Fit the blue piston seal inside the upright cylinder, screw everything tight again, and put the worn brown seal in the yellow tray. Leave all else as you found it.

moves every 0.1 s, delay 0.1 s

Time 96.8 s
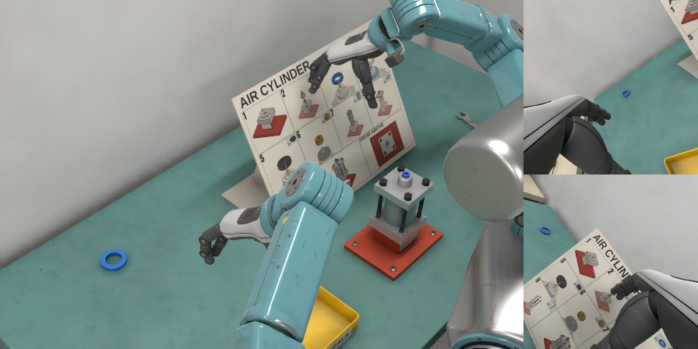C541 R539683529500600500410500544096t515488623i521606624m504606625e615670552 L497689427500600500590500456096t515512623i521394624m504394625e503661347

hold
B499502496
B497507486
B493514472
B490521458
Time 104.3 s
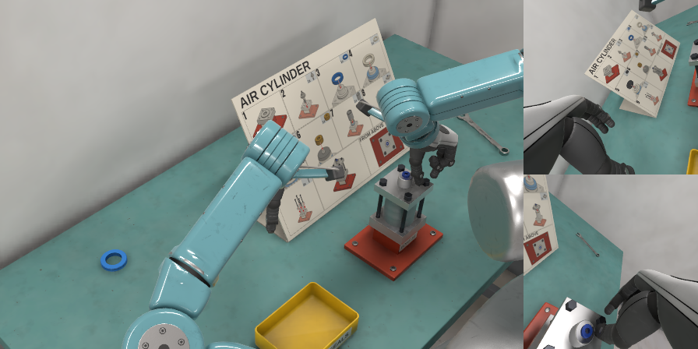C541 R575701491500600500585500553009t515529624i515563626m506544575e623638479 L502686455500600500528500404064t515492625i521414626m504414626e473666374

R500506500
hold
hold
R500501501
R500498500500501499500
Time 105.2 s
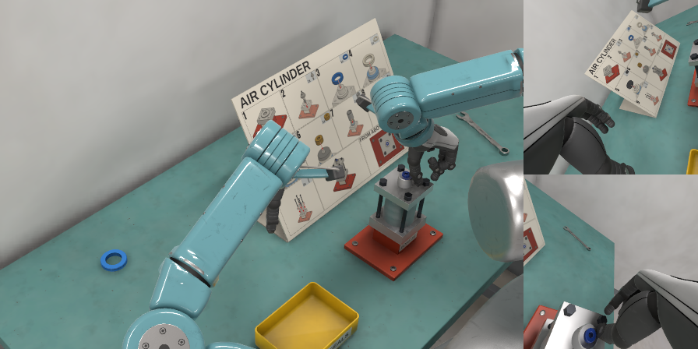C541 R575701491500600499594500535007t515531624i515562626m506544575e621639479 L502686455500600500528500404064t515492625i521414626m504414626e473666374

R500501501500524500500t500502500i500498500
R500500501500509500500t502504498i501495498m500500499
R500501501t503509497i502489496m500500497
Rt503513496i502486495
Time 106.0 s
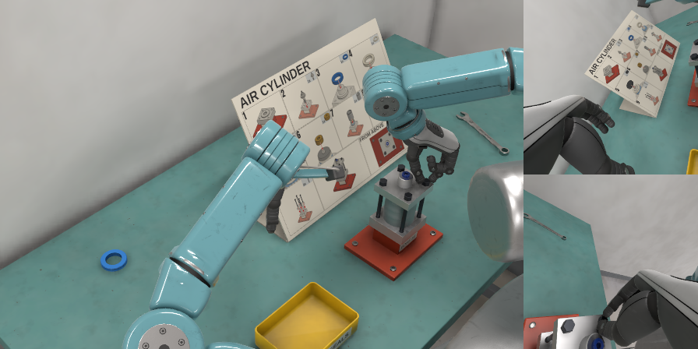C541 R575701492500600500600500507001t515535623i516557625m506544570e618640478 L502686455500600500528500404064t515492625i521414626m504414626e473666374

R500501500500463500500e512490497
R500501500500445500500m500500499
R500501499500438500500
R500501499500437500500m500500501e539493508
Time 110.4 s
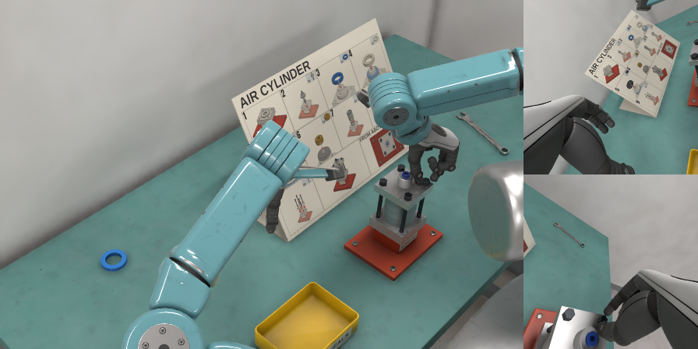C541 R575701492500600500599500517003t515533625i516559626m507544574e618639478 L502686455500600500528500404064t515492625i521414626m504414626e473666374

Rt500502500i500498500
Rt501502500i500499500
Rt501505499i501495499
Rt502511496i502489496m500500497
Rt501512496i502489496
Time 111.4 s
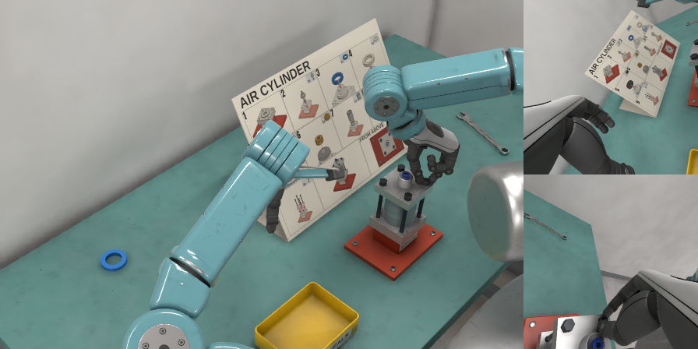C541 R575701491500600500600500508001t515534624i516557625m507544569e618640478 L502686455500600500528500404064t515492625i521414626m504414626e473666374

Rm500500497
Rm500500497
R500501501500489500500t502514496i501487495m500500497
R500502501500466500500
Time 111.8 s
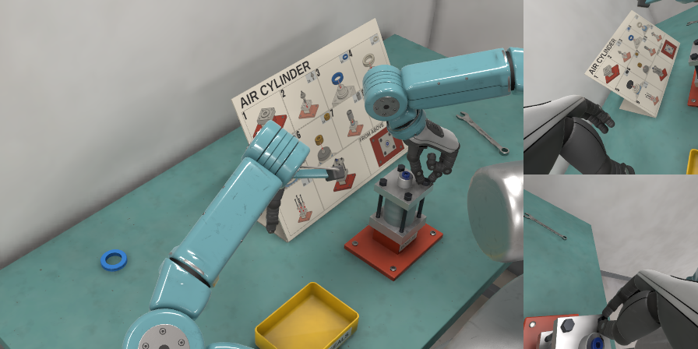C541 R575701492500600500599500513001t514535624i516556625m507544564e618640478 L502686455500600500528500404064t515492625i521414626m504414626e473666374

R500501500500447500500t503513496i502488496m500501498e521488499
R500501500500439500500t503512496i502490496
R500501500500437500500t502511497i502491497
R500501501500437500500t501509497i501492497e545498511
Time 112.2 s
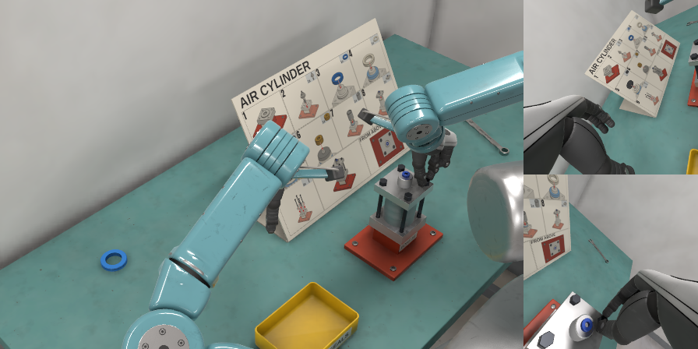C541 R575701492500600499567501574002t515535624i516557625m507545563e626636478 L502686455500600500528500404064t515492625i521414626m504414626e473666374

R500501500500437500500t501510497i501491497
R501501500500437500500e554522523
R501501500500438500500t501512496i502489496
R501501500500438500500t500512496
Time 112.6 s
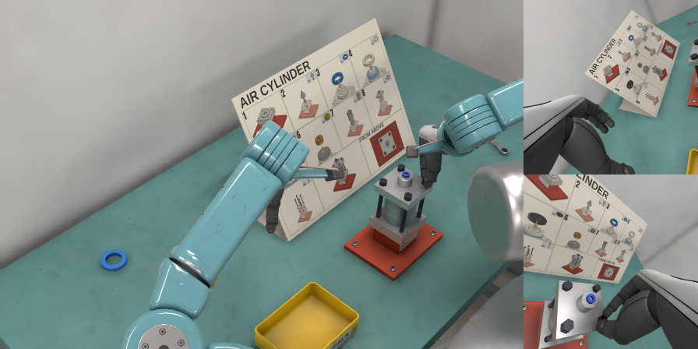C541 R575701492501600499473501596002t516535624i516557625m507545563e651643488 L502686455500600500528500404064t515492625i521414626m504414626e473666374

R501501500500439500500
R501502500500442501500t500513496i502487495e543535509
R501502500500445501500i502486495
R501501500500447500500
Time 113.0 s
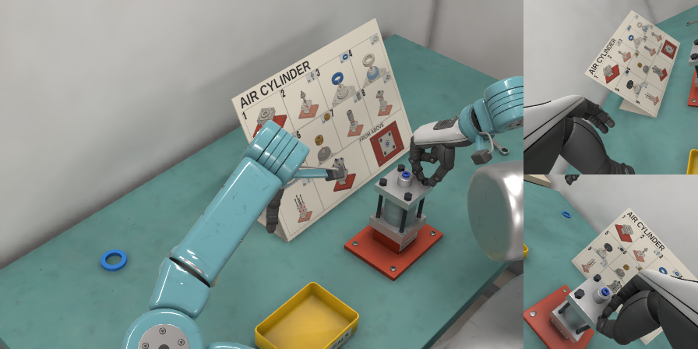C541 R575701491501600501410500544000t516536624i516558625m507545563e669656493 L502686455500600500528500404064t515492625i521414626m504414626e473666374

R501501501499447500500t500512496e504539514
R501502501499446500500t500511497i502486495e488545518
R502503501499443500500t499507498i501490496
R501503501499440500500t499502500i501493498m500499502
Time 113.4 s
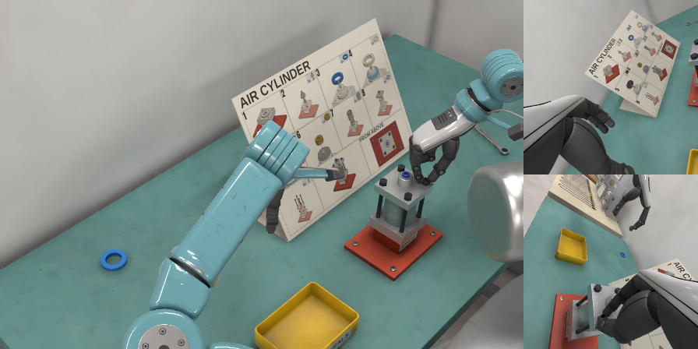C541 R575701491500600501405501468000t516538623i516558626m507545563e665671499 L502686455500600500528500404064t515492625i521414626m504414626e473666374

R501503501500438500500
R501503501500444500500m500499503
R501503501499455499500e460501503
R501503501499470499500t500501500i500496499m500501500
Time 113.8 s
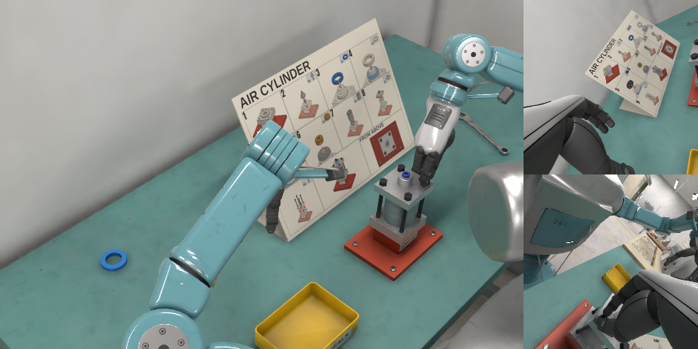C541 R575701491499600500454500411000t515538624i516559626m507544566e648675501 L502686455500600500528500404064t515492625i521414626m504414626e473666374

R501502501500483499500t501500500i500501500m500500499
R501503501500507499500t501499500e506499500
R500503500500536499500t500498500i500501500m500500499
R501501500501556500500t500498500i500502500e550494495
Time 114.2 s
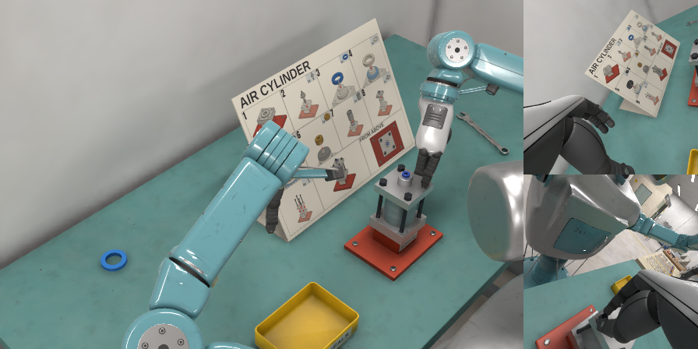C541 R575701492500600500455500411002t516536624i516562626m507544565e646675501 L502686455500600500528500404064t515492625i521414626m504414626e473666374

R501500500500562500500t500497500i499503500
R500500500499560501500t500495500i499503499m500500502e542485488
R500500500500557501500m500501504e532479487
R500500500500555501500m499500505
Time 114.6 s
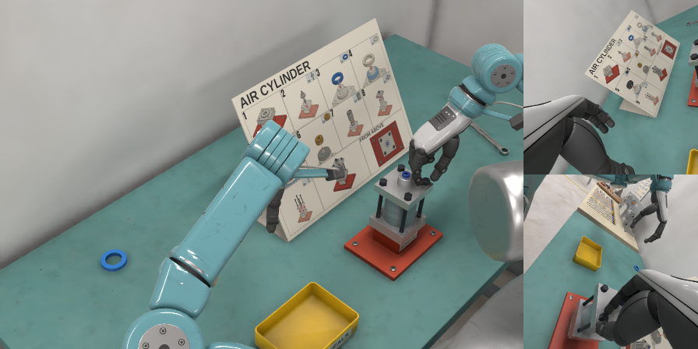C541 R575701491501600501401501485007t515531624i516562625m507545566e668668497 L502686455500600500528500404064t515492625i521414626m504414626e473666374

R499501501500553501500t500498500i499504500m499501504e508476490
R499502501500552501500m500498505
R499501500500555500500i499504500m500498504
R499499500500558500500i500501500m500499504
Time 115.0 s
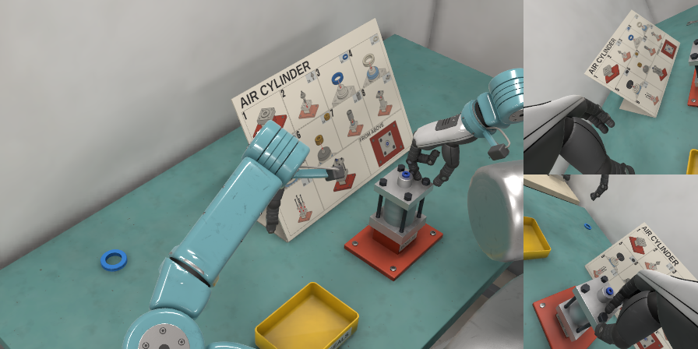C541 R575701492500600500419500558010t515529624i515566625m506543572e667658494 L502686455500600500528500404064t515492625i521414626m504414626e473666374

R499499500500560500500i500499500e454466493
R499500500500561500500e447464488
R500500500501562499500i500498500e443466483
R500500500501563499500
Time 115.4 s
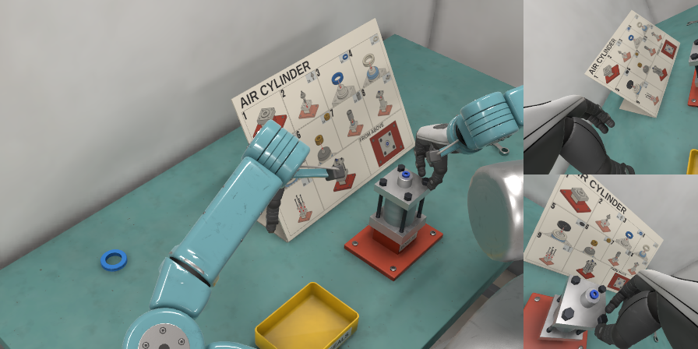C541 R575701492499600499481501598010t515529624i515565625m506543574e652648491 L502686455500600500528500404064t515492625i521414626m504414626e473666374

R500500500500563499500e445481480
R500500499500562499500e450480474
R500499499500562499500e455484473
R500499499500561499500t500501500
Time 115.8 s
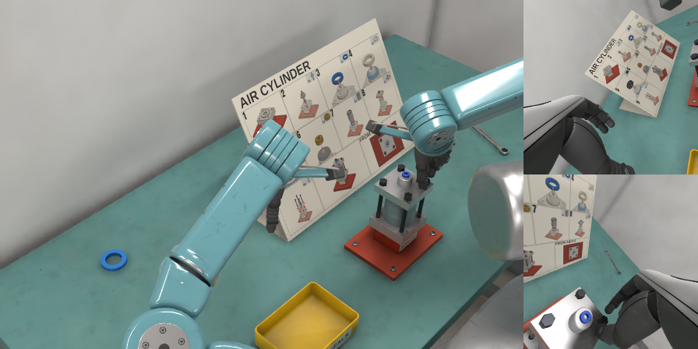C541 R575701492500600500574500568010t515529624i515564625m506543574e626637480 L502686455500600500528500404064t515492625i521414626m504414626e473666374

R499500500500555500500t500504500i500496500
R500501500500545500500e481509499
R500500500500528500500t500504500i500496500
R500500500500511499500t501500500i500499500
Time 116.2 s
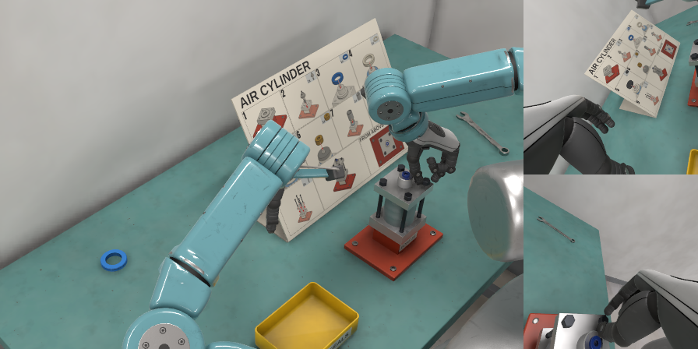C541 R575701492500600500600500510005t514533624i515561625m506543574e618640478 L502686455500600500528500404064t515492625i521414626m504414626e473666374

R500501500500502500500t501504499i500496499m500500499
R500501500500500500500t502509497i502492497m500500497
Rt502513496i502488496
R500500500500490500500i502490496m500500497
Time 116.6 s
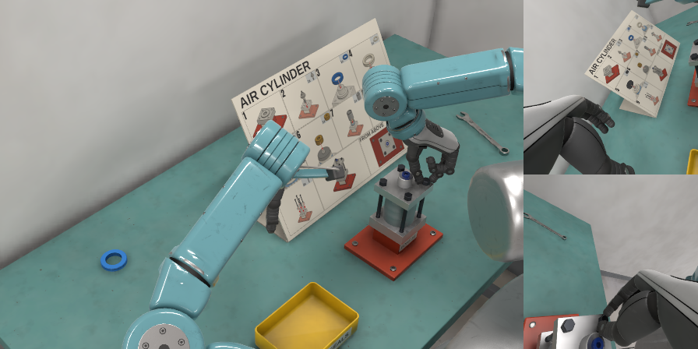C541 R575701491500600500600500507002t515534624i516558624m506544572e618640478 L502686455500600500528500404064t515492625i521414626m504414626e473666374

R501500501500468500500t502512496m500500497e512491498
R501501501500448500500i502490496m500500497
R501500500500440500500i501490497m500500497
R500501501500438500500t501513496m500500497e538492506
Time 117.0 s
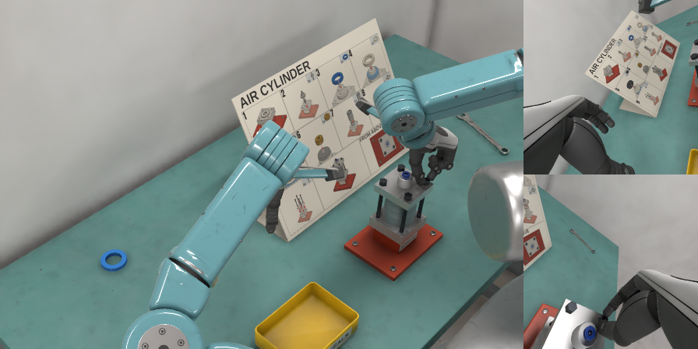C541 R575701491500600500576500565001t515535624i517557624m506544568e625636479 L502686455500600500528500404064t515492625i521414626m504414626e473666374

R500501501500438500500
R501500500500438500500m500500497
R501501500500437500500
R501501500500437500500e558530524
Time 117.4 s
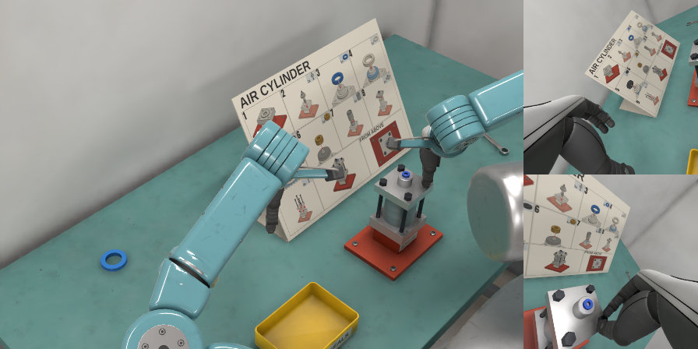C541 R575701492500600500508500600001t516535624i516557625m506544565e639636482 L502686455500600500528500404064t515492625i521414626m504414626e473666374

R501501500500438500500m500501498
R502502501499439500500
R502502501499442500500e544536510
R502501501500445501500
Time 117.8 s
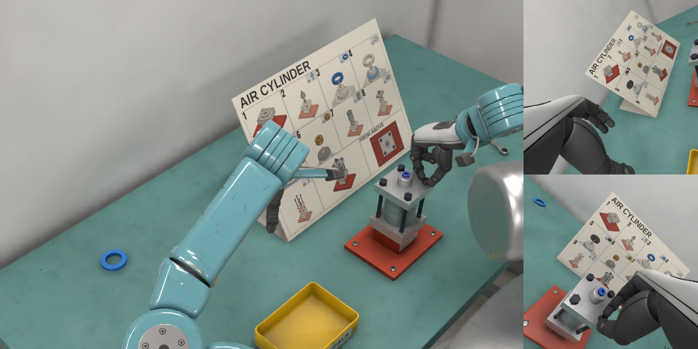C541 R575701491501600500428501569001t516536623i516558625m507545563e662650491 L502686455500600500528500404064t515492625i521414626m504414626e473666374

R501501501500447501500
R501502501499448500500t499510497i502488496e505537513
R501502501499447500500e489546518
R501503502499443500500t499503499i501492497
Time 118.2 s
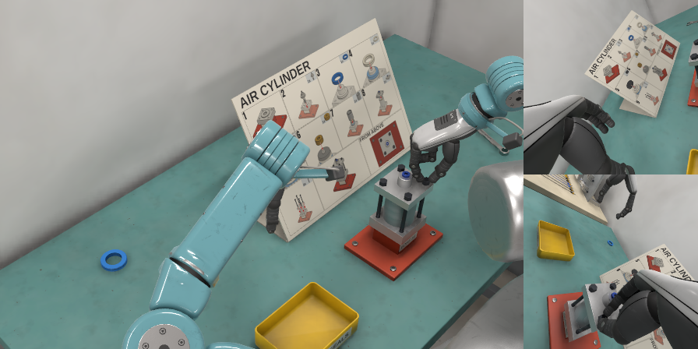C541 R575701491501600501400501500000t515538623i516559625m507545563e670663495 L502686455500600500528500404064t515492625i521414626m504414626e473666374

R501503502499440500500t499500500i501495498m500499502
R501503501499439500500
R500503501499444500500m500499504e454507507
R500503501499454499500t499500500i501493498
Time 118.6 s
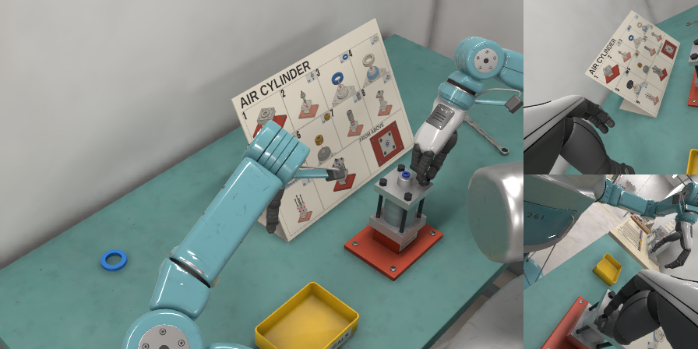C541 R575701492499600500441500419000t515537623i516560625m507544565e652675501 L502686455500600500528500404064t515492625i521414626m504414626e473666374

R501502500500468499500i501496499m500500501e472496500
R501502501500482499500t500501500i500501500m500500498
R500501501500505499500t501500500
R500501501500534499500t501499500i500502500m500500498
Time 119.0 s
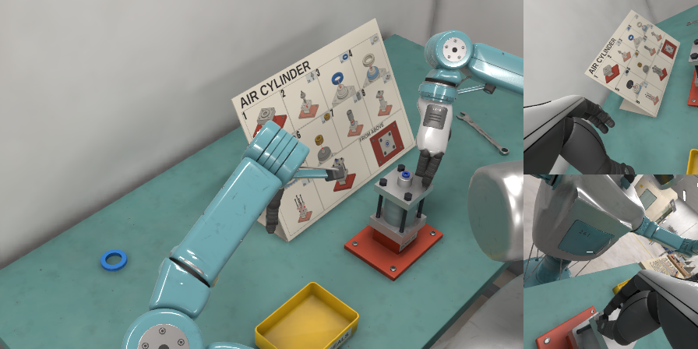C541 R575701492500600500463500407002t515536624i516561625m507544565e646674501 L502686455500600500528500404064t515492625i521414626m504414626e473666374

R501500500500554500500t501498500i500502500e550495495
R501500500500561501500
R500500500500560501500t500499500
R500500500499557501500e533479487
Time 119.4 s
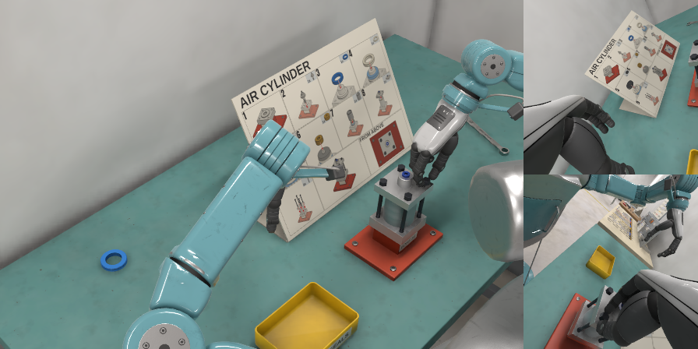C541 R575701492501600501407501463005t515534624i516563625m507544564e664672499 L502686455500600500528500404064t515492625i521414626m504414626e473666374

R500499500499555501500i499500500
R499500501500554501500
R499502501500553500500i499502500
R499501500500554500500i499502500e482472495
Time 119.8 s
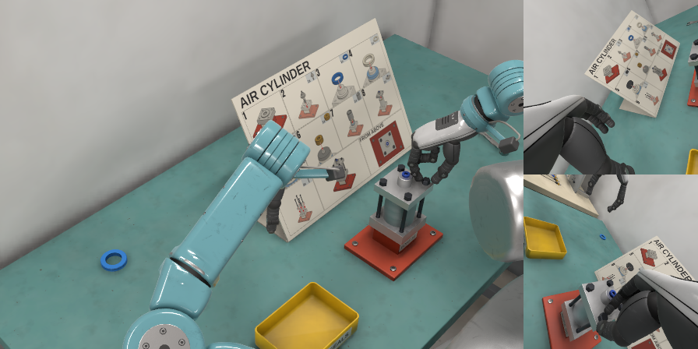C541 R575701492501600500408501539005t515534624i515563625m507544564e669662495 L502686455500600500528500404064t515492625i521414626m504414626e473666374

R499499500500557500500
R499499500500560500500i500499500e457464492
R499500500500562500500
R500500500501562500500e443468484
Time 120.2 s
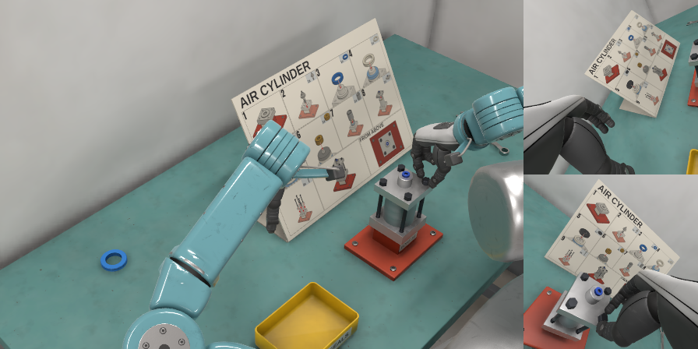C541 R575701492500600499468501595006t515533624i515563625m507544564e653648492 L502686455500600500528500404064t515492625i521414626m504414626e473666374

R500500500501562499500t500501499
R500499500500563499500t501502499e445479479
R499500500500563499500e450480475
R500499499500562499500t502503499e456483473
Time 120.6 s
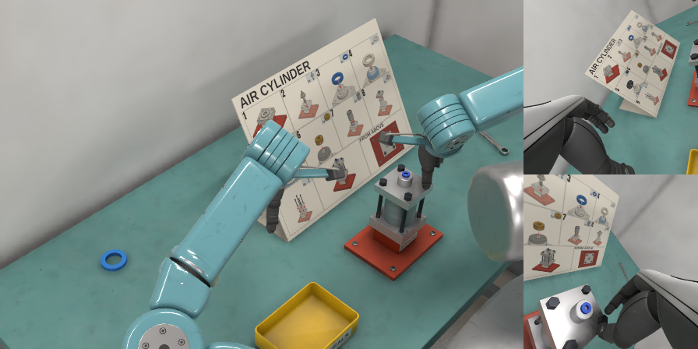C541 R575701492500600499555501584007t514532624i515563625m507544564e631639483 L502686455500600500528500404064t515492625i521414626m504414626e473666374

R500499499500562500500t502499500m500500506
R499500500500556500500t501498501i500496501m500500510
R499501501500547499500e478509497
R500501499500530499500i500497500
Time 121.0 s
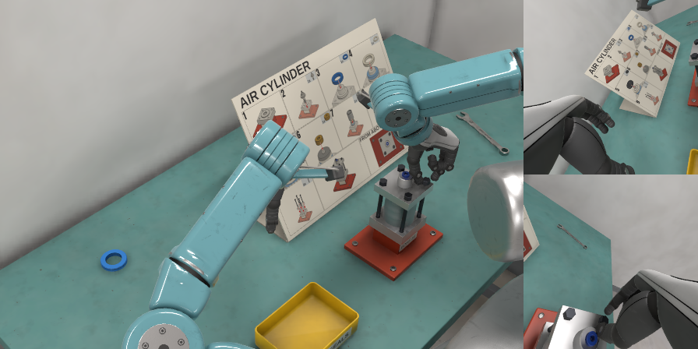C541 R575701492500600500596500527006t515531624i515562626m507543572e621639479 L502686455500600500528500404064t515492625i521414626m504414626e473666374

R499500499500513500500t502504499i501495498m499500501
R499501500t502509498i501492497m500500497
Rt502513496i502488495
Rt501509498i501492497m500500497
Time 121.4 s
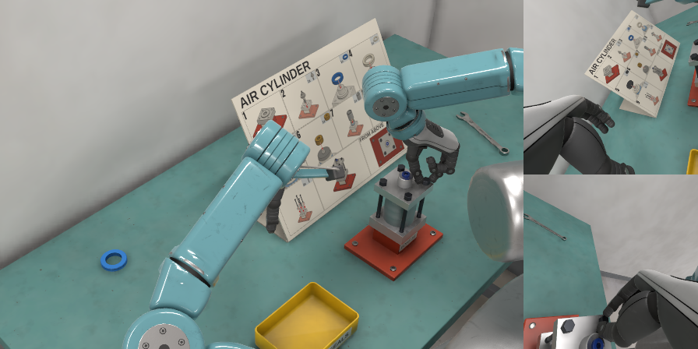C541 R575701492500600500600500508002t514534624i516557625m507544572e617640478 L502686455500600500528500404064t515492625i521414626m504414626e473666374

R500500500499493500500t501503499i500497499m500500497
R500500500499471500500m500500497
R500501500500449500500m500500497e520487498
R500500500500439500500t500505499i501495499m500500497
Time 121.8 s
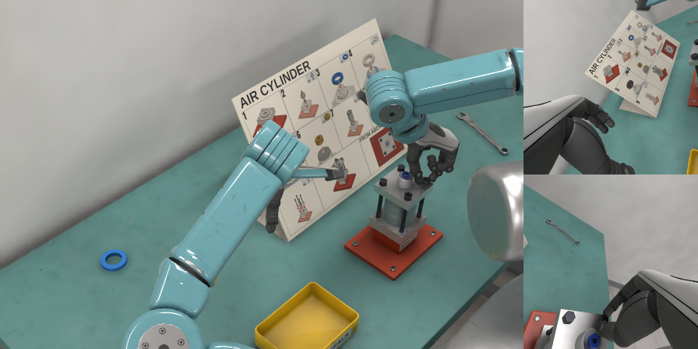C541 R575701492500600499594500534003t515533624i516558625m507544569e619639478 L502686455500600500528500404064t515492625i521414626m504414626e473666374

R500500500500438500500t500507498i501494498m500500497
R501501501500439500500t500508498i502492497m500500497e544497511
R501500500500439501500t500510498i502491497m500500497
R501500499499438500500t500512497i501491497m500501498e555518521
